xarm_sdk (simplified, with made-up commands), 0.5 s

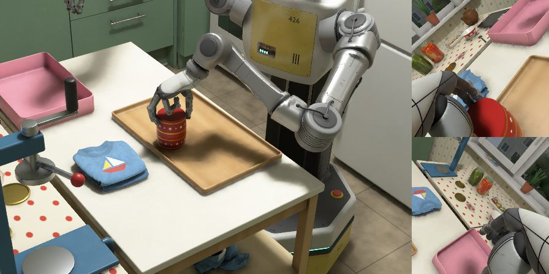R 494 -443 315, 0 0 -100, 100 0 0, 104, tips 9 -10 133, 25 112 135, 7 113 135, -11 113 131. L 578 -97 98, 0 0 -100, -76 65 0, 72, tips 11 -7 134, 26 -96 135, 6 -94 135, -11 -46 60. Camera 1885 823 1127, -70 -43 -57, -54 84 3
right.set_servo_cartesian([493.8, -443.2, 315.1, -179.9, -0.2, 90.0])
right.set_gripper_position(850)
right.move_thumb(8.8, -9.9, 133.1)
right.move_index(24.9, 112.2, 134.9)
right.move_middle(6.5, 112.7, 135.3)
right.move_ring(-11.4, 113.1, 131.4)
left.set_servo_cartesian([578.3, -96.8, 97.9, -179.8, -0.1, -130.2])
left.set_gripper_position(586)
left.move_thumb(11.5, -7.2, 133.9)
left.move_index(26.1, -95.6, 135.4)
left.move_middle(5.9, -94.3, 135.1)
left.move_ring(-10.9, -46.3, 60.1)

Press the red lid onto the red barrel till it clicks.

right.set_servo_cartesian([493.8, -443.1, 315.0, -179.9, -0.1, 90.0])
left.set_servo_cartesian([578.9, -96.1, 97.9, -180.5, 0.3, -130.2])
left.set_gripper_position(614)
left.move_thumb(11.5, -6.2, 133.9)
left.move_index(26.1, -97.6, 135.4)
left.move_middle(5.8, -96.3, 135.0)
left.move_ring(-10.9, -45.9, 60.2)
